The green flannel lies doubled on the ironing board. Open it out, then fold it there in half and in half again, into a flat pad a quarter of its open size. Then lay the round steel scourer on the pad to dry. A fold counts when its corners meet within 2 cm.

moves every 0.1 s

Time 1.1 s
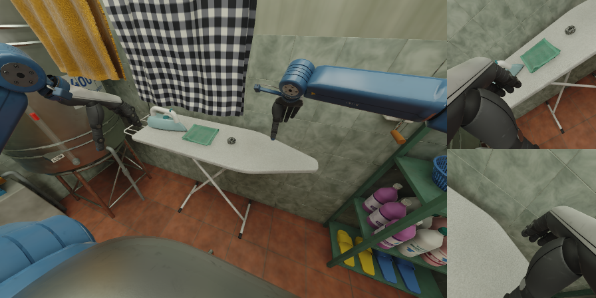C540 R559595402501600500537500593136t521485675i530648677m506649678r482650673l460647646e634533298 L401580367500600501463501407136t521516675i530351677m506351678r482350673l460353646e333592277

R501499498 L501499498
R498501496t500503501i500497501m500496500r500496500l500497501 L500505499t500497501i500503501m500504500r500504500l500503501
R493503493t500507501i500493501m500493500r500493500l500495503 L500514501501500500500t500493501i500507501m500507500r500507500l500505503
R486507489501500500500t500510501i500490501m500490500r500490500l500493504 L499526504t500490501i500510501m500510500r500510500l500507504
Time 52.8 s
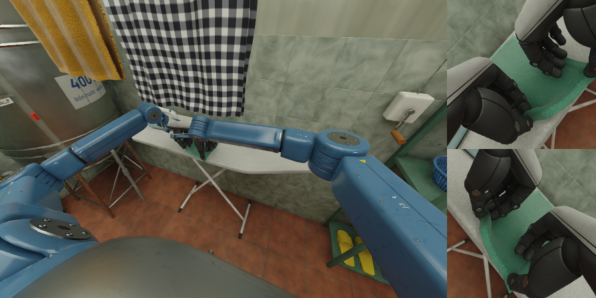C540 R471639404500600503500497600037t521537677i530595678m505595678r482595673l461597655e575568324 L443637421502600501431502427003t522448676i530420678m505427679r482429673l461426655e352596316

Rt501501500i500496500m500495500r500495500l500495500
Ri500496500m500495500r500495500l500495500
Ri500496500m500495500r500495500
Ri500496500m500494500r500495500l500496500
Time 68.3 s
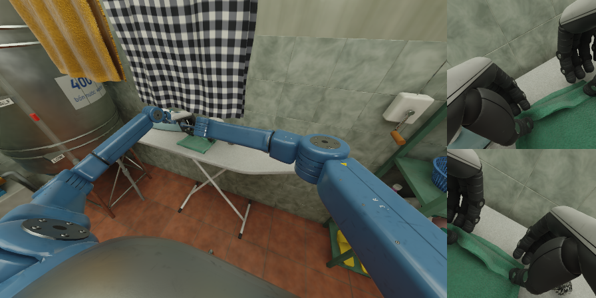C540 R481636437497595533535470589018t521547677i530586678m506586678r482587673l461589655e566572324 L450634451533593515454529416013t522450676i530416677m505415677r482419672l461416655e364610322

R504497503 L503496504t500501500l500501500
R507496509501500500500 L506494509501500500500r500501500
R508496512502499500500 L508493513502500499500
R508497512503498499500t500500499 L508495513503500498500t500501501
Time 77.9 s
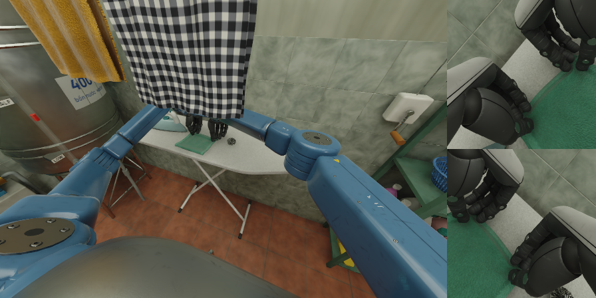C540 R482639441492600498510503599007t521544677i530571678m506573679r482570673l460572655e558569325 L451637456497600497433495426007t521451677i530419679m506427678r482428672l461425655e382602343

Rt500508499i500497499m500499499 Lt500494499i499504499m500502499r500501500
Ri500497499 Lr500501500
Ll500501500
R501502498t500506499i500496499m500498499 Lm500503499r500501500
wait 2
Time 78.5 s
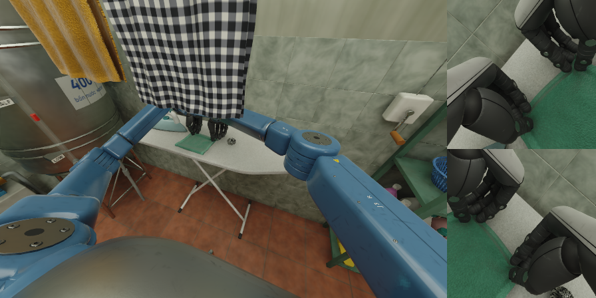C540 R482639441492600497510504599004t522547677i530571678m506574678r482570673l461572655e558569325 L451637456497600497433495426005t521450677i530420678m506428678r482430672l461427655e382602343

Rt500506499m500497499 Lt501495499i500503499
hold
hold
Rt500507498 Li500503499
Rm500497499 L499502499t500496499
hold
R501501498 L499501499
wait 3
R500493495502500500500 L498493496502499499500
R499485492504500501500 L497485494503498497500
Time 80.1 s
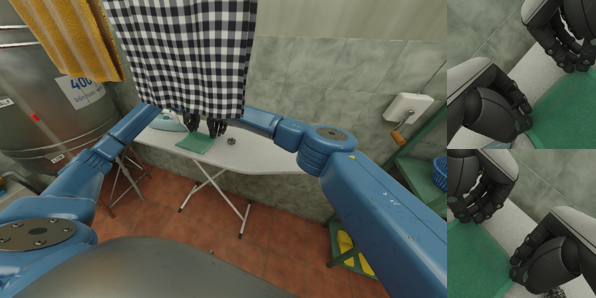C540 R481631438490599504510497599001t522549677i530570678m506571678r482570673l461572655e566565325 L449630453501600502434502424000t522447676i530423677m506429678r482430672l461427655e376601339

R500500499500500500500 L501500500500500500500
hold
R501498498
hold
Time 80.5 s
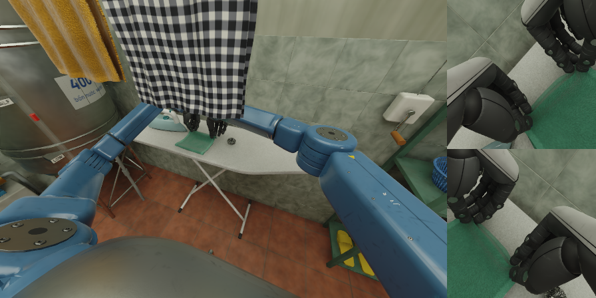C541 R481632438491599504510497599001t522549677i530570678m506571678r482570673l461572655e566565324 L449630453501600501435502424000t522447676i530423677m506429678r482430672l461427655e376601339

hold
L500498498
R501498498 L500498498
hold
hold
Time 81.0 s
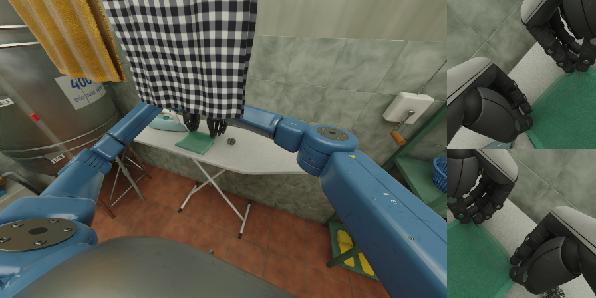C541 R482631438490599504510497599001t522549677i530570678m506571678r482570673l461572655e566565325 L449630453501600502434502424000t522447676i530423677m506429678r482430672l461427655e376601339

hold
R498492493501501500500e497504499 L498492493500499498500
R495484488503501501500e502500501 L494484488500498496500
R493477482504502501500 L490476483501497493500
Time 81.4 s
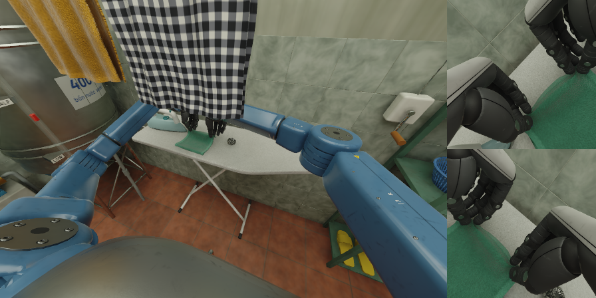C541 R480627435490599507512494599001t522549677i530570678m506571678r482570673l461572655e568565324 L448626450505600502436505423000t521447676i530423677m506429678r482430672l461427655e373600336

R492472479505503501500 L488472479501497492500e477493484
R489472476505502501500 L487471477501497492500
R488473475504502501500 L486473475500497493500
R487477473503502501500 L485477474500498494500
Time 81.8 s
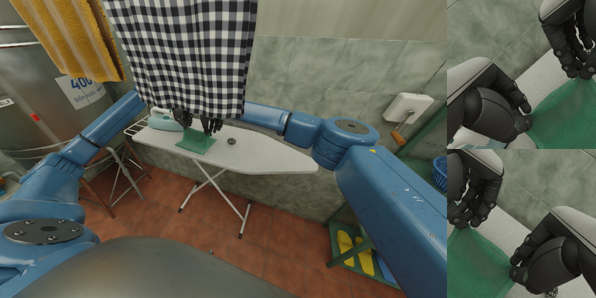C540 R475616426488598516516486598001t521549677i530570678m506571678r482570673l461572655e574559325 L443614441516599505440513421000t521447676i530423677m506429678r482430672l461427655e361595328

R486479472503502501500 L484479473500498494500
R486484472503502500500 L484483472500498495500
R486488472502502500500e494499501 L484486472500498496500e471475472
R488491475502501500500 L487490475500499496500e474470475
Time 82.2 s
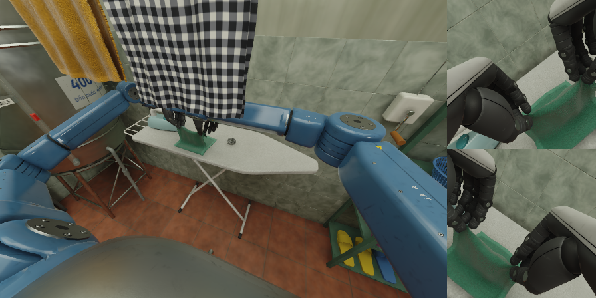C540 R469610415488597522519481596001t521549676i530571678m506571678r482570673l461572655e576556325 L437608429522597507444519419000t521447676i530423677m506429678r482430672l461427655e348586315

R491494480501501499500 L489492479500499497500
R495497487500501499500 L494496487
L497498494
R501499499
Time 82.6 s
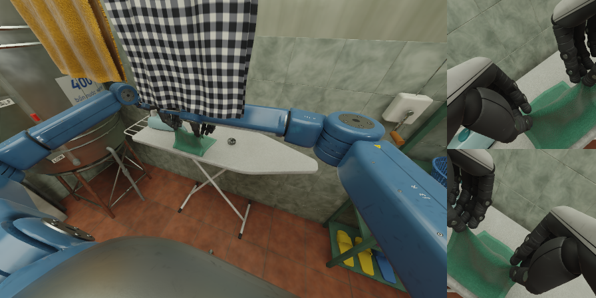C540 R467609411489597523520480596001t521549676i530571678m506571678r482570673l461572655e575556325 L435607426524597507445520419000t521447676i530423677m506429678r482430672l461427655e341577309

hold
R501498498 L501498498
hold
hold
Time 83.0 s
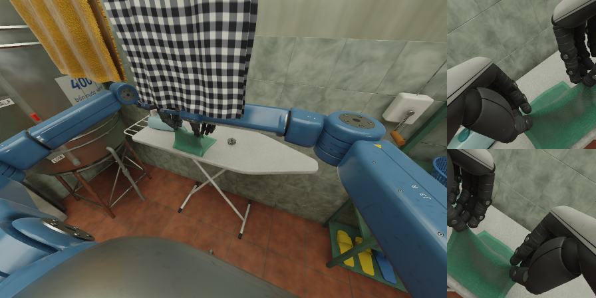C540 R467609411489597522520480596001t521549676i530571678m506571678r482570673l461572655e575555325 L435607425524597507445520419000t521447676i530423677m506429678r482430672l461427655e341577309

hold
L500499498
R500499499
hold
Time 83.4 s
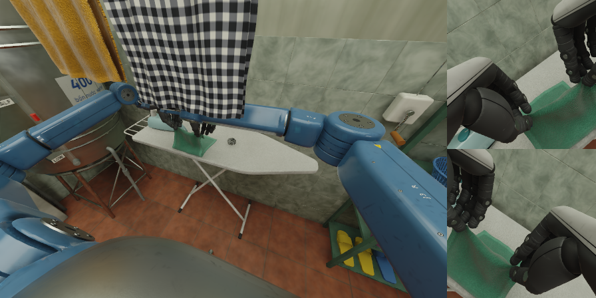C540 R467609411489597522520480596001t521549676i530571678m506571678r482570673l461572655e575555325 L435607425524597507445520419000t521447676i530423677m506429678r482430672l461427655e341577309

hold
hold
hold
hold
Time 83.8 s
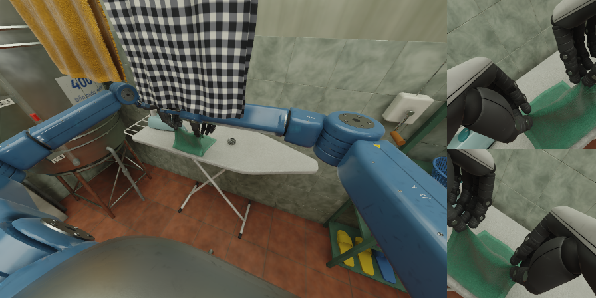C540 R467609411489597522520480596001t521549676i530571678m506571678r482570673l461572655e575555325 L435607425524597507445520419000t521447676i530423677m506429678r482430672l461427655e341577309

hold
hold
hold
hold
R505503505501500500500 L503504505500500499500
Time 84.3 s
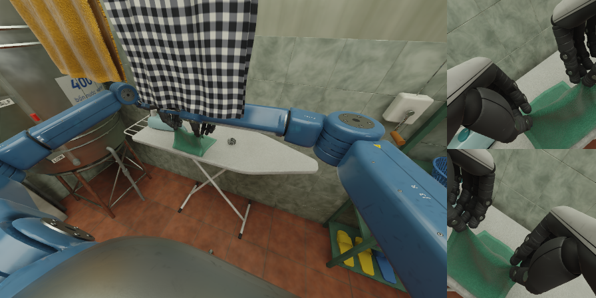C540 R467609411489597522520480596001t521549676i530571678m506571678r482570673l461572655e575555325 L435607425524597507445520419000t521447676i530423677m506429678r482430672l461427655e341577309

R509509513501501500500 L507509514501499499500
R512515521501502500500 L512515521501498498500
R512517523502503500500 L514518524501498498500
R513519523502503500500 L514521524501498498500
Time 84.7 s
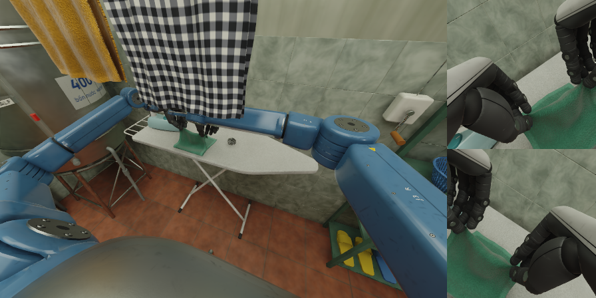C541 R472616420490597524523479595000t521549676i530571678m506571677r482570673l461572655e574558325 L440614435527596508447521418000t521447676i530423677m506429678r482430672l461427655e348588315

R512521520502503500500 L513522522502498499500
R511523517502502499500 L511523518502498499500
R509522514503502499500e492519499 L509523514502498499500
R507521511 L507522512502498499500
